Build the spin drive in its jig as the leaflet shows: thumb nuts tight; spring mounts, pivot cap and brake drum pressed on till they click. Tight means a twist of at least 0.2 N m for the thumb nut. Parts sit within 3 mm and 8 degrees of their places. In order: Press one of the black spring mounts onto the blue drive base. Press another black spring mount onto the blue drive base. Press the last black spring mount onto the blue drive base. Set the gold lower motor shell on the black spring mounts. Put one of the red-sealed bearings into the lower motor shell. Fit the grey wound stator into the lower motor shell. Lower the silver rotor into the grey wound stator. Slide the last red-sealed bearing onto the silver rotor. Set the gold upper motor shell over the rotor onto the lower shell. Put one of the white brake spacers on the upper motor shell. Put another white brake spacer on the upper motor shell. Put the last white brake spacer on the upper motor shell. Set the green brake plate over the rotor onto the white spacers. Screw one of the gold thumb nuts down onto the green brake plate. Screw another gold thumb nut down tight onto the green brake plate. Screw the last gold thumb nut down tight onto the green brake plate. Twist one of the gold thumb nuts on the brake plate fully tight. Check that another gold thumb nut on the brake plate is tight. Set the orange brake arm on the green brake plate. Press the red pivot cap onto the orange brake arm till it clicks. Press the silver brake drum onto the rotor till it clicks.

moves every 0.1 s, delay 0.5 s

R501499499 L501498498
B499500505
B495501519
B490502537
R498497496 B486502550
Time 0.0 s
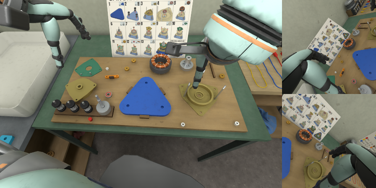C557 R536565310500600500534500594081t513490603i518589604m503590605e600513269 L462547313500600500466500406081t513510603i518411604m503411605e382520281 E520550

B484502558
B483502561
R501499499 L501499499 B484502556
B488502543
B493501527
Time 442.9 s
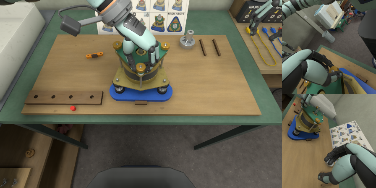C561 R577553323500600500419500559029t512518605i520560605m506560605e628518246 L502563307500600499407500537011t528473603i520444606m504454602e411522293 E500546

Lt493505500m501491501
Lt493503500
Lt494501500i500499500m501496501
hold
Lt498499500i500501500
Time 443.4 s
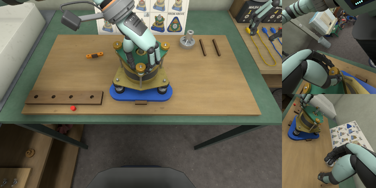C560 R577553324500600500419499559029t512518605i520560605m506560605e628518246 L502563307500600500410501543021t522479604i520443606m504448604e413525295 E500546

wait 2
L498498497500488501500
L497498496500474501500
L497498497501461500500
L498498498501450500500e487463479
L499498498501445500500
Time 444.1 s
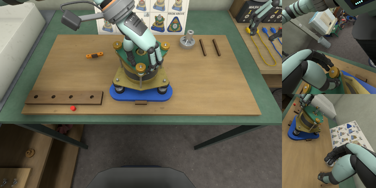C560 R577553324499600500419499559029t512518605i520560605m506560605e628518246 L502563307500600500410500544029t513482604i520440605m505440605e413524295 E500546

L500498498501444500500
L500498498501444499500
L500498499501444499500
L500498500501443500500
L499498499501445501500
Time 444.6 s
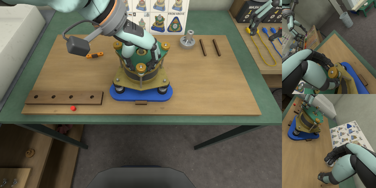C560 R577553324500600500419500559029t512518605i520560605m506560605e629518246 L501563306498600500403498477029t513481604i520440605m505440605e408514288 E500546

L499498499502455501500
L499498499502468501500
L498498499501483501500
Lt500498500i500502500m500502500
Lt500496500i500505500m500505500
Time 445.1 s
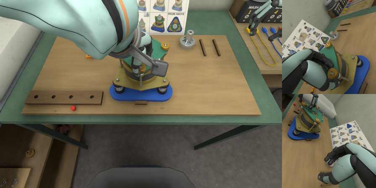C560 R577553324500600500419500559029t512518605i520560605m506560605e628518246 L501563306500600498473498404029t513481604i520440605m505440605e423490281 E500546

hold
Lt499501500i500505500m500505500
Li500505500m500505500
Li499500500m500505500
Lt500493499i499503499m500502499
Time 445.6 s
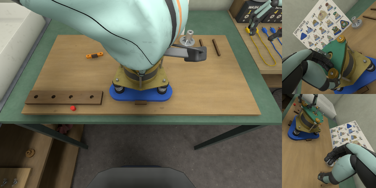C560 R577553324500600500419500559029t512518605i520560605m506560605e628518246 L501563306500600500513500401027t513481604i520441605m505441605e440481275 E500546

Lt502481495i499508497m500507496
Lt503473491i499513496m500511494
Lt502480494i499510497m500509496
L499498499500504500500t502480494i498511497m499510496
L499499500500524500500
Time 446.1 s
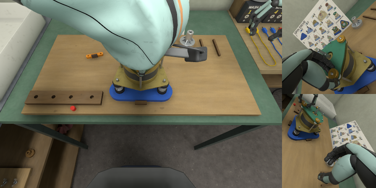C560 R577553324499600500419500559029t512518605i520560605m506560605e628518246 L501563306499600500512500401022t513481604i520445606m505447606e440481275 E500546

L498499500499546500500i498511496
L497499500499556499500t502478492i498512496m500510495
L497499501500558499500t499475490i498514495m501510495
L499499500500557500500t495473489i497517494m501509496
L500498500500553499500t495478492i498515495m500506497
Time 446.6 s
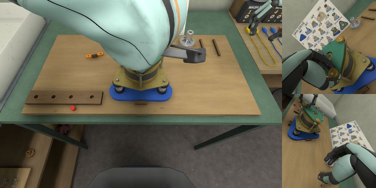C560 R577553324499600500419499559029t512518605i520560605m506560605e628518246 L501563306499600500504500400018t512477604i520447605m505447605e439481275 E500546

L500498500500535498500t496492498i499506498m500503499
Lt498501500i501500500m500499500
L500498498500503500500t496503501i500499500m500497501
L500498498t495503501i500499500m500496500
Lt497503500i500499500m500496500
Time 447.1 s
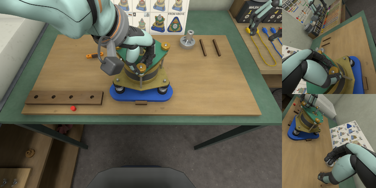C560 R577553324500600500419500559029t512518605i520560605m506560605e628518246 L501563307498600500416498445015t523475604i520445606m505451603e411501284 E500546

Lt498504500i500497500m500496500
Lm500496500
Lt497502500m500495500
Lt494500500m501495501
Lt493500500i500500499
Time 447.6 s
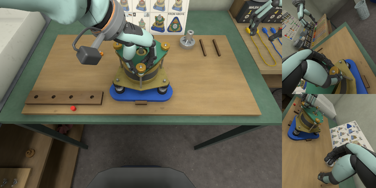C560 R577553324500600500419499559029t512518605i520560605m506560605e628518246 L501563307500600500407500464020t523478604i520442606m504449604e407508286 E500546

Lt494500500m501497501
Lt496500501
hold
Lt498500500
L499499499500499500500e500497499
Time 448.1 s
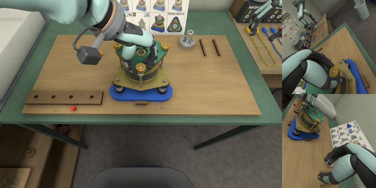C560 R577553324500600500419500559029t512518605i520560605m506560605e628518246 L501563307500600500407500464027t519481604i520440606m504442604e407508286 E500546

L500499497500491500500
L500499496500480500500
L500499496500467500500
L500499497500457500500
L500498499500453500500
L500498499501452500500
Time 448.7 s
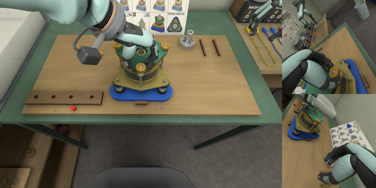C560 R577553324500600500419500559029t512518605i520560605m506560605e628518246 L501563307500600500407500464028t513481604i520440605m505440605e408507285 E500546

L500498499501452500500
L499498499501453501500
L499498499501461501500
L499498499501472501500
L499498499500484501500
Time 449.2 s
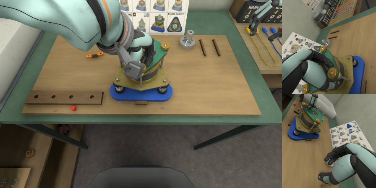C560 R577553324500600500419500559029t512518605i520560605m506560605e628518246 L501564306500600499448499415028t513481604i520440605m505440605e419493281 E500546

Lt500499500i500501500m500501500
Lt500496500i500504500m500504500
hold
L499499498t500501500i500504500m500504500
Li500504500m500504500
